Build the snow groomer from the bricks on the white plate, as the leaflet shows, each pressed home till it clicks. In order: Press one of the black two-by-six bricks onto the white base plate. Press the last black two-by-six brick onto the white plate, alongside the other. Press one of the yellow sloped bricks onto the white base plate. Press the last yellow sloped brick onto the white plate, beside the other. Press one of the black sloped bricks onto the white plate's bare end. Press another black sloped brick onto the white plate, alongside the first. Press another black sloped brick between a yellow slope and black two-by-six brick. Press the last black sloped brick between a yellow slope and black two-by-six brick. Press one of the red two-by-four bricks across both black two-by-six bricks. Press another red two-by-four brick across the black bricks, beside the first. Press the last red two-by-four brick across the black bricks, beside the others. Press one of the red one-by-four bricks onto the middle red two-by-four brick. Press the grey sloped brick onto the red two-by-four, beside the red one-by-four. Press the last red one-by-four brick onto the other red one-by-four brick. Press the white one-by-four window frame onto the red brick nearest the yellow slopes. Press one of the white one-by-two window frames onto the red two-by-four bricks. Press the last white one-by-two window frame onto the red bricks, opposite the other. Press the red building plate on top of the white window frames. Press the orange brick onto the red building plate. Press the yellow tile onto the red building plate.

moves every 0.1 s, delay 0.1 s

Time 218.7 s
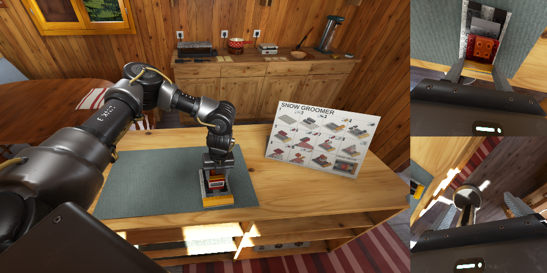C542 R617583285500600500589500454110e638505227 L512649349500600500599500512063e458554357 E528542

L500506500
L500507500
L500509500
L500510500
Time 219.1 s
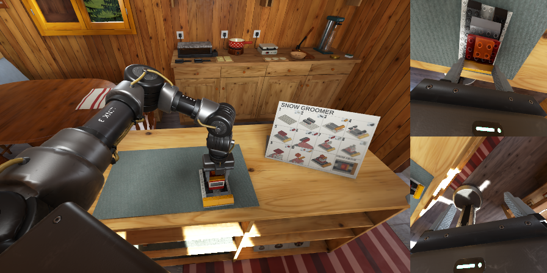C542 R617583285500600500589500454110e638505228 L513650349500600501599500512063e459556357 E528542

L500508500499500500500
L500507500
L500504500
L500501500
L500500500
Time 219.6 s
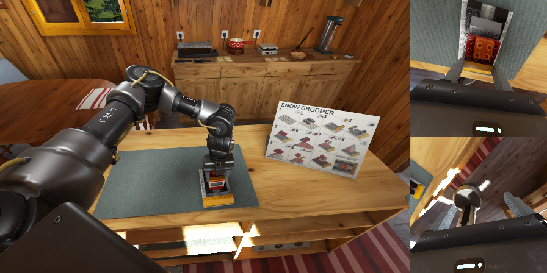C542 R617583285500600500589500454110e638505228 L513650349500600500599500512063e459556357 E528542

hold
hold
L500500500500500500510
L500500500500500500508
hold
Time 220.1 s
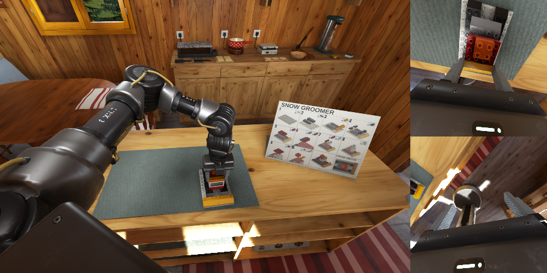C542 R617583285500600500589500454110e638505227 L513650349500600500599500512064e458555357 E528542

hold
L500498500
L500493500
L500483500e498485500
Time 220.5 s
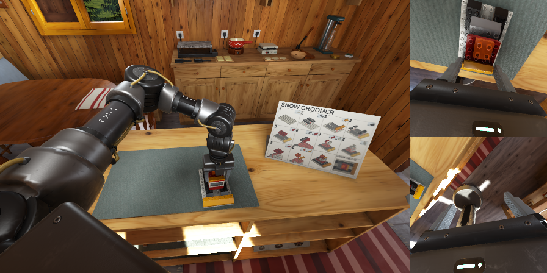C542 R617583285500600500589500454110e638505227 L512650349500600500599500512071e458555357 E528542

L500465500e498465498
L500449500e496453496
L500442499e495451494
L499448499e495456492
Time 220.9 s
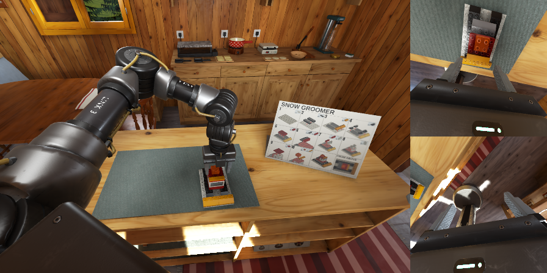C542 R617582285500600500589500454110e638505227 L512631349500600500599500512071e457540356 E528542

L500467500e497470494
L500486500
hold
hold
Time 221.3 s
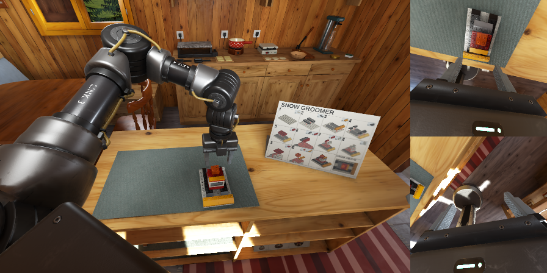C542 R617583285500600500589500454110e638505227 L512625349500600500599500512071e456532354 E528542

hold
hold
hold
hold
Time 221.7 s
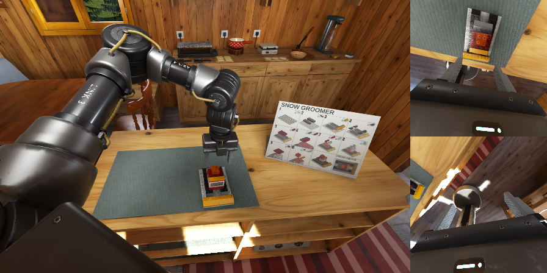C542 R617583285500600500589500454110e638505227 L513625349500600500599500512071e456533354 E528542

hold
hold
hold
hold
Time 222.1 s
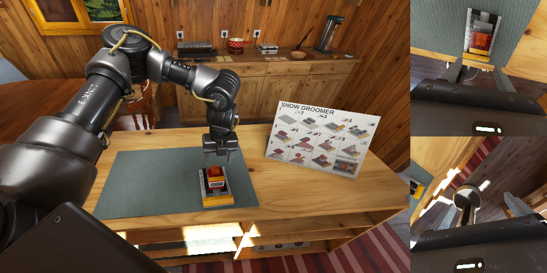C542 R617583285500600500589500454110e638505227 L513625349500600500599500512071e456533354 E528542

hold
hold
hold
hold
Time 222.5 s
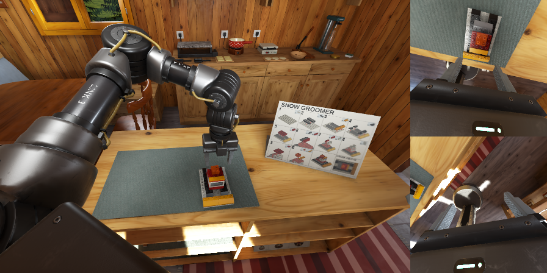C542 R617583285500600500589500454110e638505227 L513625349500600500599500512071e456533354 E528542

done
